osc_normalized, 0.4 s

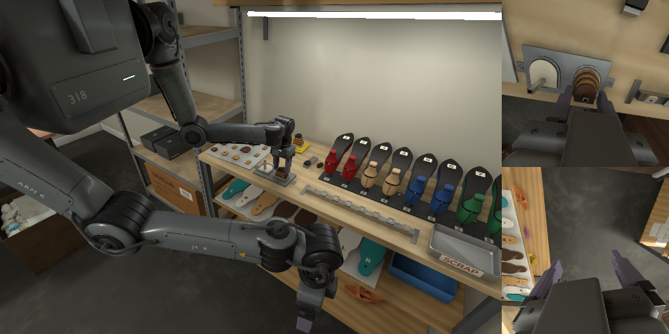R 584 -90 115, 0 0 -100, 0 -100 0, 94. L 371 464 64, 0 0 -100, 96 -28 0, 48. Base. Camera 577 -374 699, -32 75 -59, 93 36 -4

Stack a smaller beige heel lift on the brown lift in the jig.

[0.000, 0.000, 0.000, 0.000, 0.000, 0.000, -1.00, -0.036, 0.009, 0.120, 0.000, 0.000, 0.000, -0.01, 0.000, 0.000, 0.000]
